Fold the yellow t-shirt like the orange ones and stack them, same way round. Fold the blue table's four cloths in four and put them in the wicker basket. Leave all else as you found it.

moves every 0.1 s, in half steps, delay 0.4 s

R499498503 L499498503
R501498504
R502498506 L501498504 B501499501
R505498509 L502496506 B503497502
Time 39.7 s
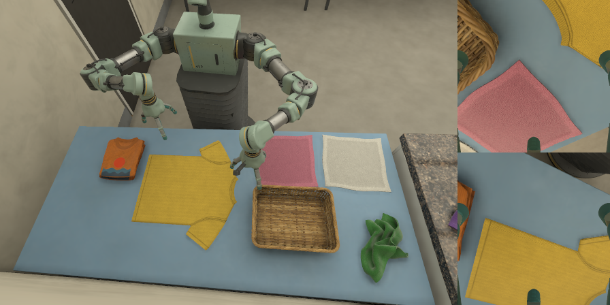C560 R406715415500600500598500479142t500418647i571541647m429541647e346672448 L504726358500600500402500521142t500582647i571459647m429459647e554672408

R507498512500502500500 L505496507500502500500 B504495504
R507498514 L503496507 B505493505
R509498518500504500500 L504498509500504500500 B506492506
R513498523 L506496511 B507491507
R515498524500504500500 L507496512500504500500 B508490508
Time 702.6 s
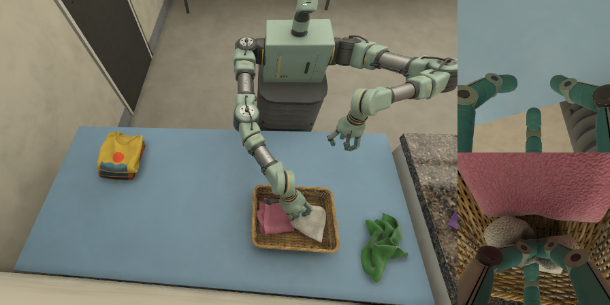C560 R547743315533592480557497582003t500498645i501507646m481507643e500683392 L593711376500600500400500492041t500529647i525486647m476486647e659651400

R496502506
hold
hold
hold
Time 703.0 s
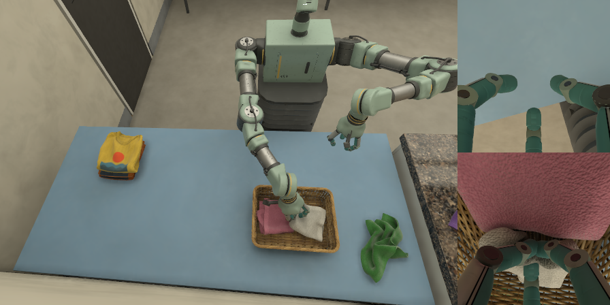C560 R545746315527595482558499582003t500498645i501507646m481507643e504684392 L593711376500600500400500492041t500529647i525486647m476486647e659651400

hold
R494496507
R490496508
R486498507
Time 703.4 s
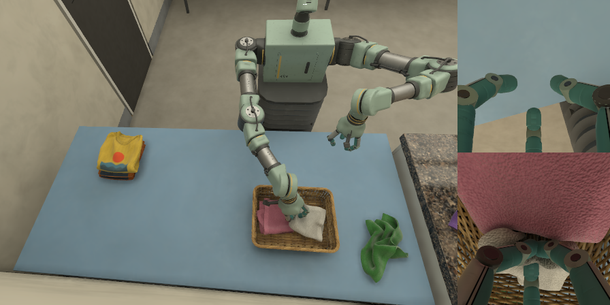C560 R545747315526595482558499582003t500498645i501507646m481507643e505684392 L593711376500600500400500492041t500529647i525486647m476486647e659651400

R486498507
hold
R492498507
hold
hold
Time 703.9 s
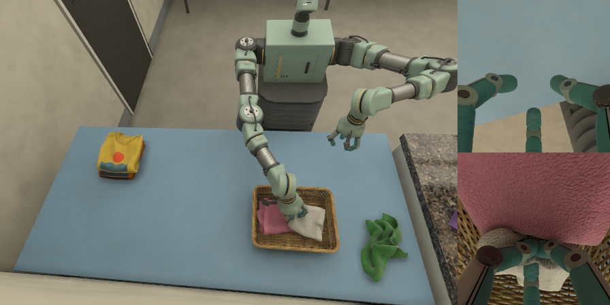C560 R544747315526595482558499582003t500498645i501507646m481507643e503684392 L593711376500600500400500492041t500529647i525486647m476486647e659651400

hold
hold
Ri466476461m532485477
Rt500521484i472479470m528487482
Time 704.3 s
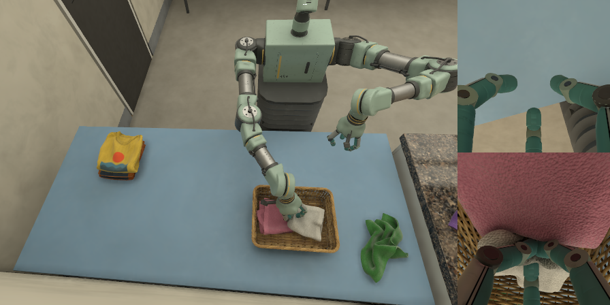C560 R543747315526595482558499582003t500498645i501507646m481507643e502684392 L593711376500600500400500492041t500529647i525486647m476486647e659651400

Rt500500496i493492490m514496495
Rt500479501i517506499m498505502
Ri523509500m494508503
Rt500474502i525511501m493510503
Rt500484501i516507501m494506502
Rt500492501i507503501m498502501
Rt500497501i504502501
Rt500508498i491495498m510493496
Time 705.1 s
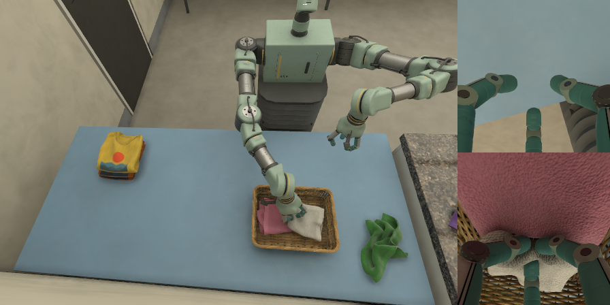C560 R543747315526595482558499582020t500483645i512509645m480510645e502684392 L593711376500600500400500492041t500529647i525486647m476486647e659651400

R498496505t500519493i478487490m522486489
R498494505t500526489i470483483m529482482
R498492505t500515494i483490491m517490491
R498490505t500502501i498499501m503499501
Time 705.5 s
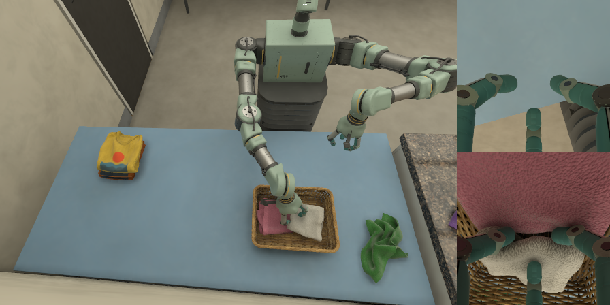C560 R543747315526595482558499582045t500469646i527515646m475515647e502684392 L593711376500600500400500492041t500529647i525486647m476486647e659651400

R498490507t500495504i506504506m495503505
R498490507t500491505i512507507m490506506
R498490507t500495503i509506505m492504504
R498490505i505503503m496502503
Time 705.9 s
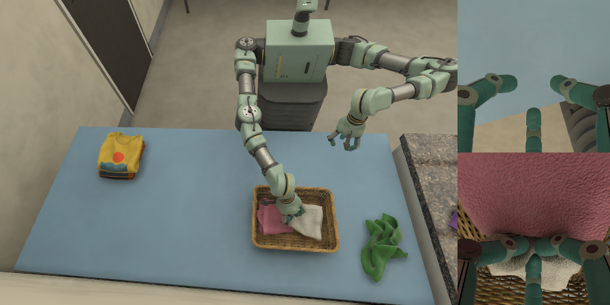C560 R543747315526595482558499582008t500485641i509505639m491505639e502684392 L593711376500600500400500492041t500529647i525486647m476486647e659651400

R498490505
hold
hold
R498494507
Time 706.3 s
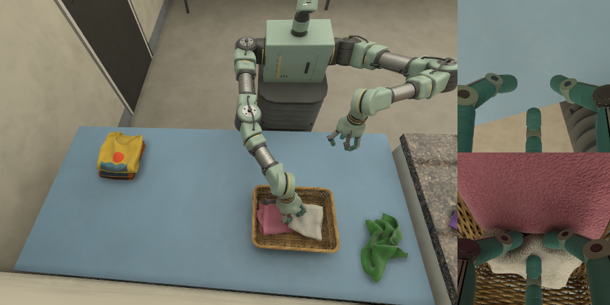C560 R543746315526595482558499582025t500478646i518510645m484510645e502683392 L593711376500600500400500492041t500529647i525486647m476486647e659651400

hold
hold
hold
R500484506500500506500
R500470506500500511500
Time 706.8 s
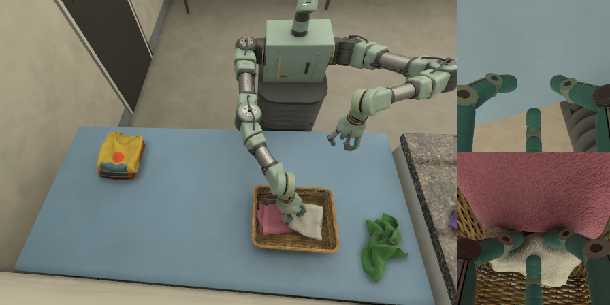C560 R543745315526595482558499582026t500478646i519511646m483510646e502683392 L593711376500600500400500492041t500529647i525486647m476486647e659651400

R505450507500502517500
R509440507501502519500t500493500i506504500m492505500
R517430511501502521500
R521428511500502522500
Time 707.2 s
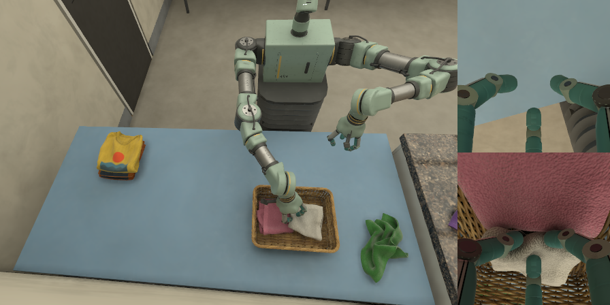C560 R543744315526595482558500582026t500478646i519511646m483510646e502682392 L593711376500600500400500492041t500529647i525486647m476486647e659651400

R530428512499502520500
R535432515498502518500
R527450515499500513500
R516470513
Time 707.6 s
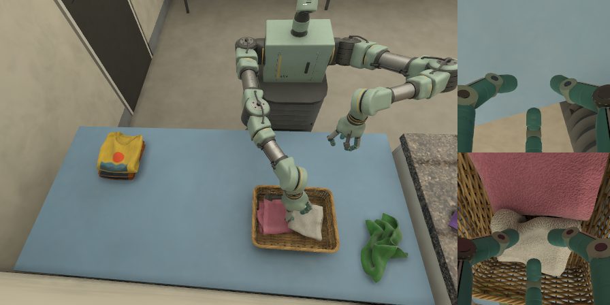C560 R544735315515597483558505581038t500472646i523514646m477513646e509677392 L593711376500600500400500492041t500529647i525486647m476486647e659651400

hold
hold
hold
hold
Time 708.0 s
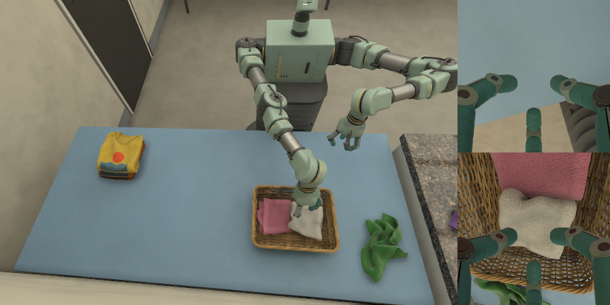C560 R549725316506598482558512581041t500471646i525515647m475515647e523672394 L593711376500600500400500492041t500529647i525486647m476486647e659651400

hold
hold
hold
R494494513e477494496 L496498501500494500500
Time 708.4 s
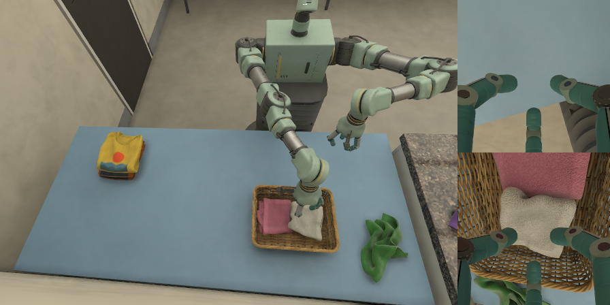C560 R549725316505598482558512581041t500471646i525515647m475515647e526672395 L593711376500600500400500492041t500529647i525486647m476486647e659651400

R492488514e462488495 L496498501500488500500
R489482517500498500500e453480494 L496498501500482500500
R488478519e457478495 L494498502500478500500
R488478519498496501500 L494498502498474501500
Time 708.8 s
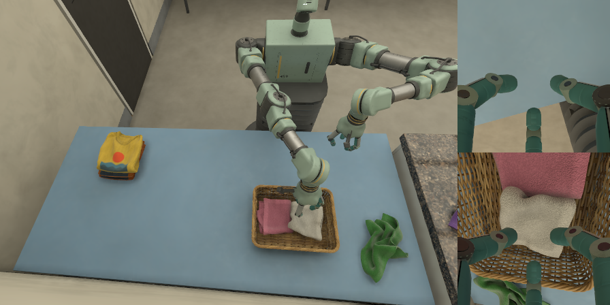C560 R550725316505598482558512581041t500471646i525515647m475515647e526672395 L593711376500600500400500492041t500529647i525486647m476486647e659651400

R489478523501496502500 L494498500498470501500
R487474522 L496496500498468501500
R486474525501496502500 L494498500501466502500
R484474525501496502500 L494498500501464502500
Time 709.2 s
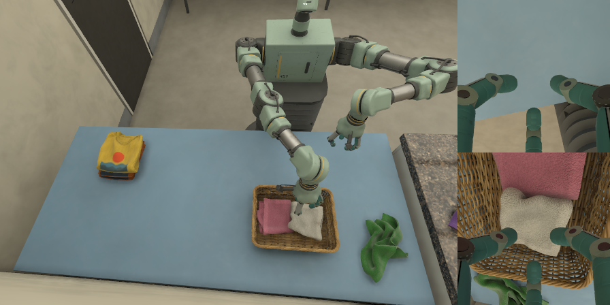C560 R549723318505598482557512581041t500471646i525515647m475515647e519668394 L593711376500600500402500482041t500529647i525486647m476486647e659651400

R483474528499494503500 L493498498501462502500
R483476528501494502500 L493498498498460501500
R482476530500494500500 L493498498498458501500
R480480533501492502500 L492498501498458501500
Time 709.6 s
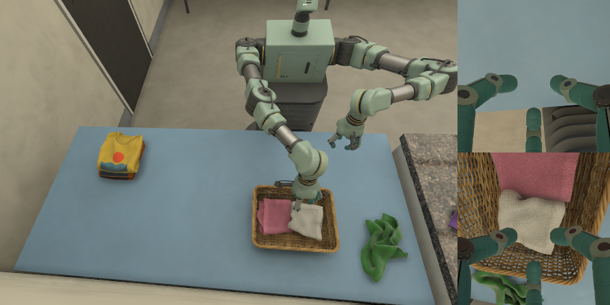C560 R547719320504598482555513582041t500471646i525515647m475515647e513664394 L592711375499600500406499465041t500529647i525486647m476486647e659652400

R477484536501488502500 L492498501499456503500
R475486537501482504500 L492498501499454503500
R472488538503478503500 L494498500501452502500
R471488543504476505500 L493498498500452500500
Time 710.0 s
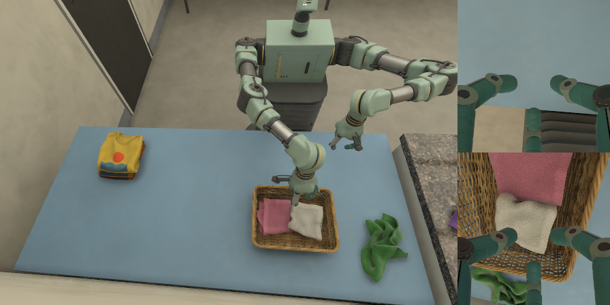C560 R545716324504598482552513584041t500471646i525515647m475515647e506660395 L591711375499600499416499445041t500529647i525486647m476486647e658653399

R468488546506474504500 L493498498500450500500
R467488549507472506500 L491498499498450501500
R463490550506472504500 L491498499499450503500
R463490555504472505500 L491498499499450503500
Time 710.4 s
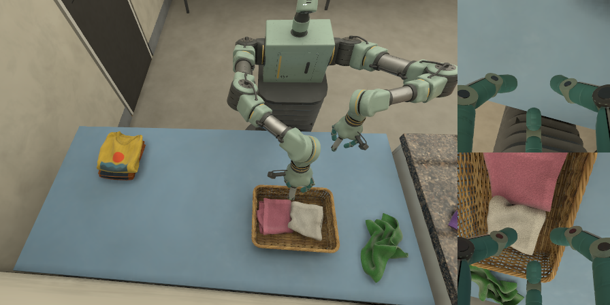C560 R541714330504598483544514589041t500471646i525515647m475515647e497656396 L590711374498600499433497426041t500529647i525486647m476486647e658654398

R461490555504472505500 L491498499499448503500
R462490557505472507500 L491498499499448503500
R459492556505470507500 L491498499498448501500
R460494558507472506500 L494498500501448502500
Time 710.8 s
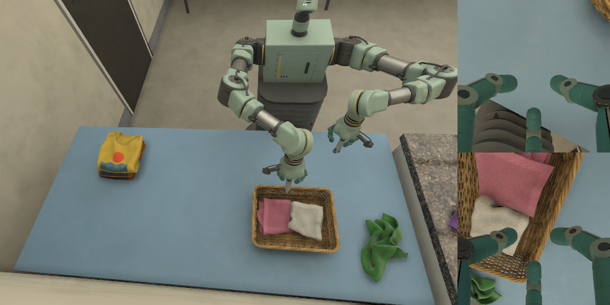C560 R536712337503599486530512595041t500471646i525515647m475515647e489653398 L589711374498600498456497411041t500529647i525486647m476486647e657655398

R460494558506472504500 L494498500500448500500
R462494557506472504500 L493498498501448502500
R463494555504472505500 L491498499498450501500
R465496554504470505500 L491498499499452503500
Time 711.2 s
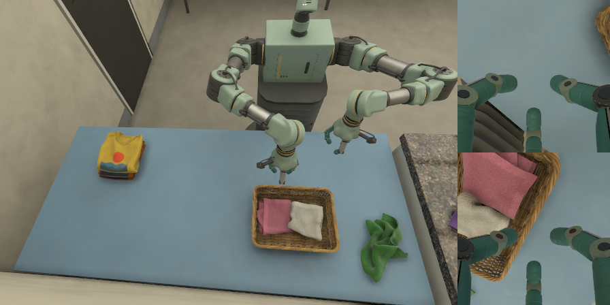C560 R530711346502599489514511598041t500471646i525515647m475515647e480650402 L588711373497600496483496402041t500529647i525486647m476486647e657656397

R466496551504470505500 L492500501499452503500
R468498551505470502500 L494500500499452503500
R469498548505468502500 L493498498498452501500
R471498547504468500500 L493498498498454501500
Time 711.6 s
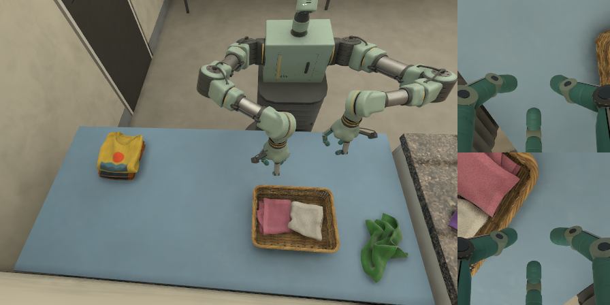C560 R524711354501600492498508600041t500471646i525515647m475515647e472648406 L587711372498600496511496401041t500529647i525486647m476486647e656657396

R472496545504468500500 L493498498500456500500
R472496545504470500500 L496498500501458502500
R474498544504472500500 L496498500501460502500
R475498541504472500500 L496498500499462503500
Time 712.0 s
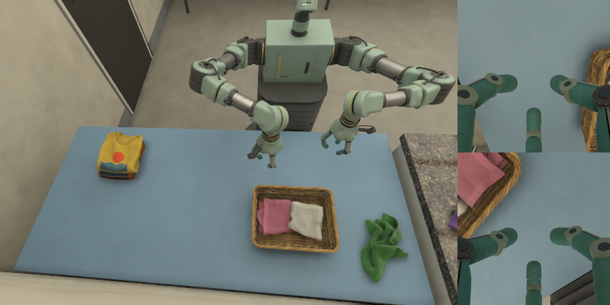C560 R519711362500600494481506598041t500471646i525515647m475515647e465646409 L586712372498600494537496407041t500529647i525486647m476486647e655659395

R478498538504474500500 L494498500498464501500
R479498536504476500500 L494498500498466501500
R481498535503478501500 L496498500500468500500
R482498532503480501500 L496498500501470502500
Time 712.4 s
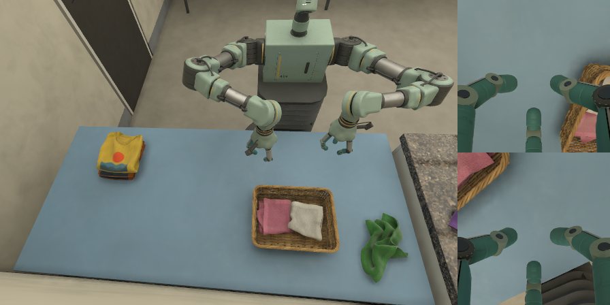C560 R515711369501600496465504594041t500471646i525515647m475515647e459645413 L585712372498600494557496418041t500529647i525486647m476486647e654660394

R483498530503480501500 L498498501501472502500
R485498527503482501500 L498498501499476503500
R487498522503484501500 L498498501498480501500
R491498516
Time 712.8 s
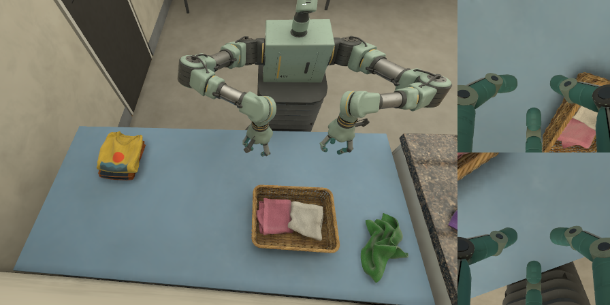C560 R512711374501600498453502588041t500471646i525515647m475515647e455645416 L584712371499600493572496430041t500529647i525486647m476486647e652660393

L499498503500492500500
hold
hold
hold
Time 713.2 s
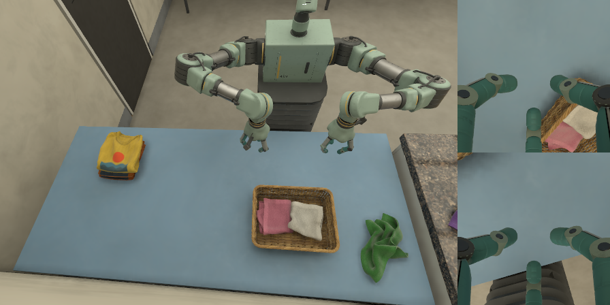C560 R509711378500600500444500583041t500471646i525515647m475515647e452645419 L584712371499600493580497441041t500529647i525486647m476486647e652661393

hold
hold
R503496501
hold
hold
R503498501
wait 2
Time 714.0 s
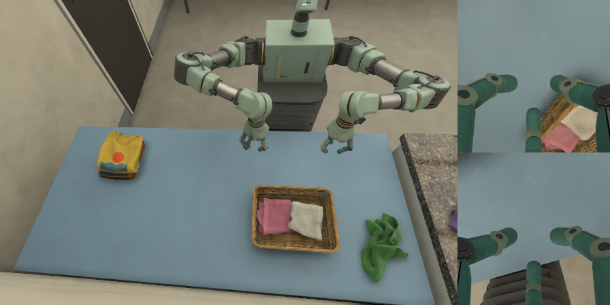C560 R509711379500600500443500582041t500471646i525515647m475515647e452645419 L584712371499600493582497443041t500529647i525486647m476486647e652661393

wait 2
B500506500
B500517500
B499532500
B499545501
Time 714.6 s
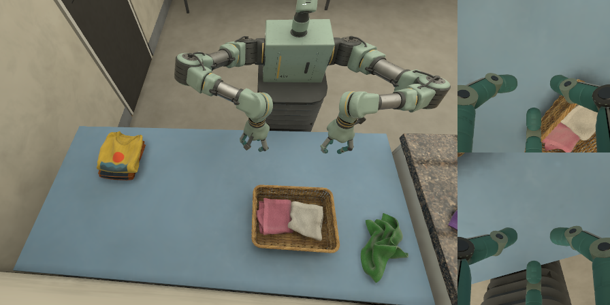C560 R509711378500600500443500582041t500471646i525515647m475515647e452645419 L584712371499600493582497443041t500529647i525486647m476486647e652661393

B499556501
B499563501
B498567501
B498567501
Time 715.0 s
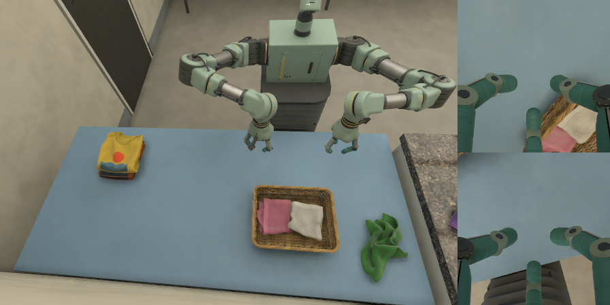C560 R516711378501600500443500582041t500471646i525515647m475515647e458645418 L590712370500600493582496443041t500529647i525486647m476486647e658661392

B499563501
B499557501
R496498501 B499548502
B499536501
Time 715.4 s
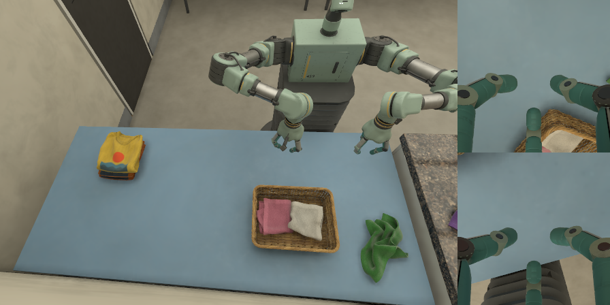C560 R540711376500600500443500582041t500471646i525515647m475515647e482645416 L614712369499600493582497443041t500529647i525486647m476486647e682662391

B500522501
hold
hold
hold
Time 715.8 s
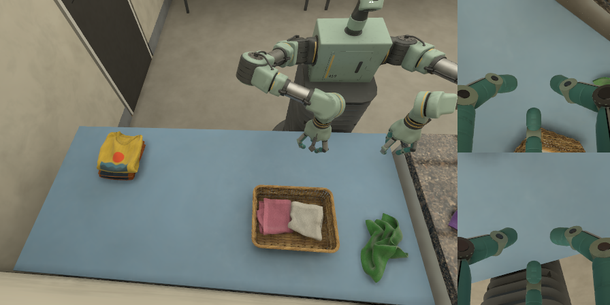C560 R566711374500600500443500582041t500471646i525515647m475515647e505645414 L641712367499600493582497443041t500529647i525486647m476486647e705661389

hold
hold
hold
hold
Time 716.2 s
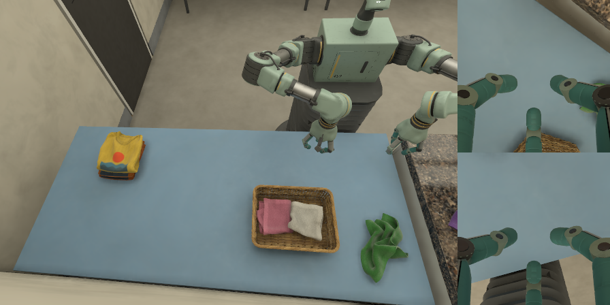C560 R568711374500600500443500582041t500471646i525515647m475515647e511645414 L643712367499600493582497443041t500529647i525486647m476486647e710661389

hold
hold
L495500493498494501500
L493502481499486503500
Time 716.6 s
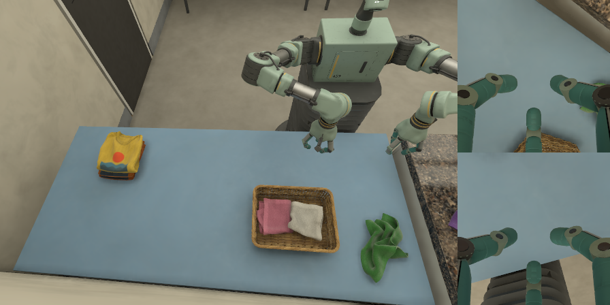C560 R569711374500600500443500582041t500471646i525515647m475515647e511645414 L644712367499600493582497443041t500529647i525486647m476486647e711661389

L490506467497476503500
L485508459497470503500
L482510451497466503500
L480512446496462506500
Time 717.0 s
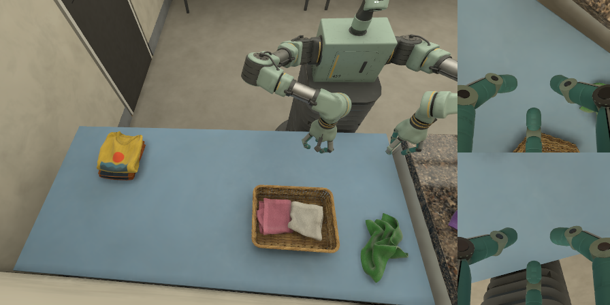C560 R569711374500600500443500582041t500471646i525515647m475515647e511645414 L643712366499600493583497444041t500529647i525486647m476486647e711661389

L480514441496458506500
L477514438494454507500
L477514434494452507500
L475516433494452507500
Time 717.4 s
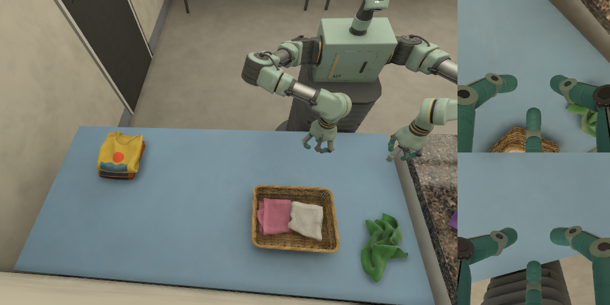C560 R569711374500600500443500582041t500471646i525515647m475515647e511645414 L641714359499600492591498458041t500529647i525486647m476486647e708663387

L477516432496452506500
L475516434496452506500
L478514436496454506500
L479514439494456507500
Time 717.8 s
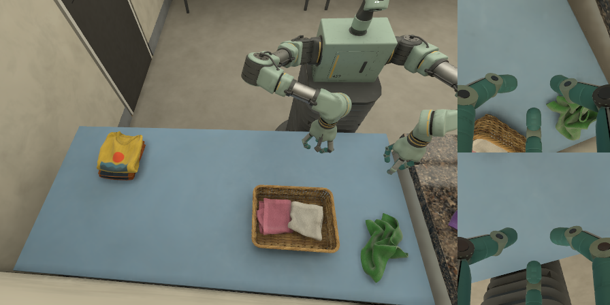C560 R569711374500600500443500582041t500471646i525515647m475515647e511645414 L637716349498599489598500482041t500529647i525486647m476486647e703666384

L481512443493460505500
L483512449495462504500
L484508457495468504500
L487506466497474503500
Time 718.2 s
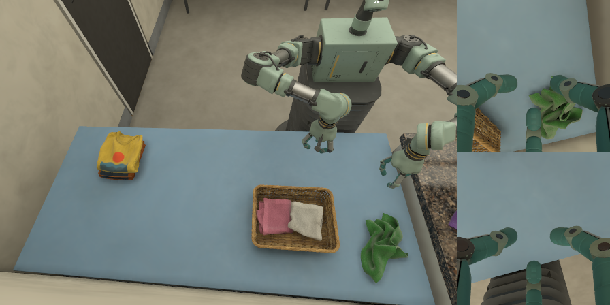C560 R569711374500600500443500582041t500471646i525515647m475515647e511645414 L633719338498599486600503508041t500529647i525486647m476486647e696669382

L492502479497484503500
L496500491
hold
hold
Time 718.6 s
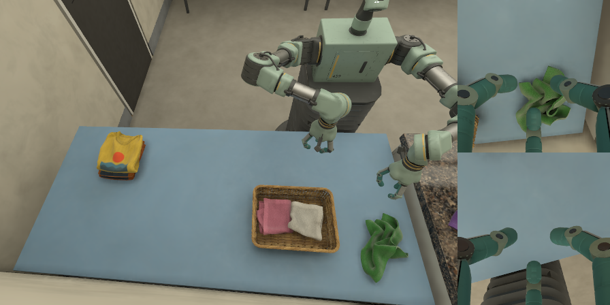C560 R569711374500600500443500582041t500471646i525515647m475515647e511645414 L630721329499599484596506528041t500529647i525486647m476486647e689672380

hold
L506508493500496500500t500502500i501499500m498499500
L513522484500492500500
L520538473502486499500
L526546467503482501500
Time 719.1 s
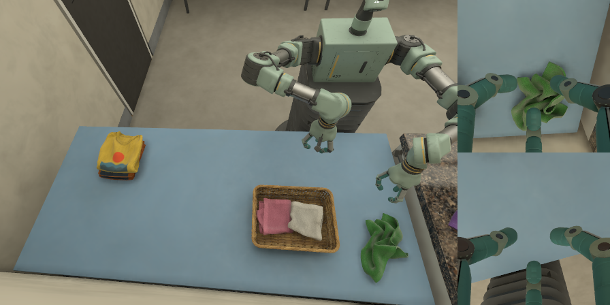C560 R569711374500600500443500582041t500471646i525515647m475515647e511645414 L629722327498598483594507533041t500529647i525486647m476486647e686672379

L526554462501480502500
L525558463501478502500
L521560464501476502500
L518558468503478501500
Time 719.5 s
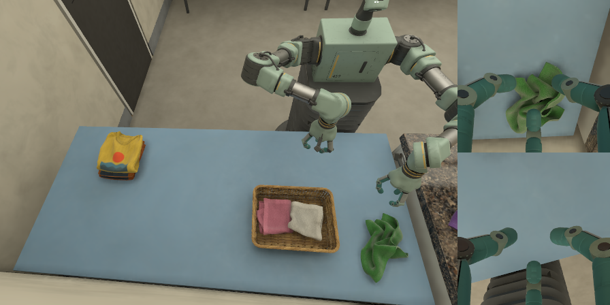C560 R568711374500600500443500582041t500471646i525515647m475515647e511645414 L631726324499599483592507537045t500531647i526485647m474485647e686674379

L514554474502478499500
L511550477502482499500
L506542483500484500500
L506534487500488500500
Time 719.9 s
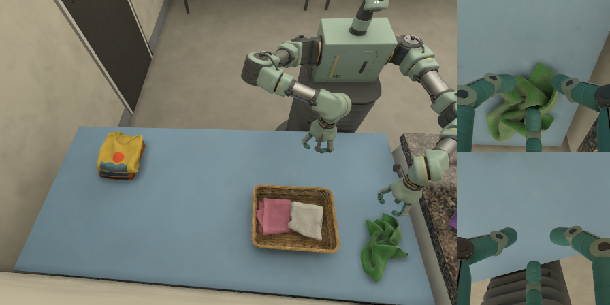C560 R569711374500600500443500582041t500471646i525515647m475515647e511645414 L635735318500599484587507549045t500531647i526485647m474485647e684680378

L504520494500492500500
hold
hold
hold
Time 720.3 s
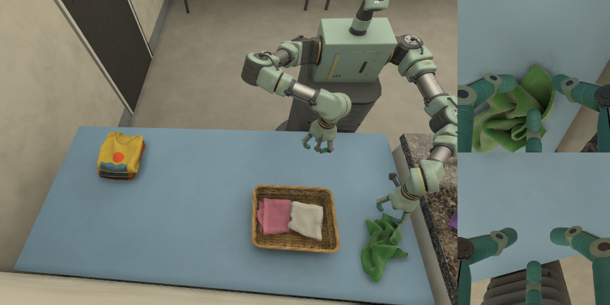C560 R568711374500600500443500582041t500471646i525515647m475515647e511645414 L636743314502599486582507556045t500531647i526485647m474485647e680685378

hold
L503504501
L504512499
L505522496
L505528496
L507528495502500499500
